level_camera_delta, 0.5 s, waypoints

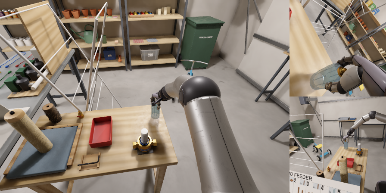R 65 555 557, 0 100 0, -41 0 91, 47, tips 13 11 105, 21 70 106, 5 70 105, -8 34 52. Base. Camera 652, 0 66 75, 100 0 0

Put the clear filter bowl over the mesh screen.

R493423479500459500486t501515497i499492499m500491498r500501496 B500500500
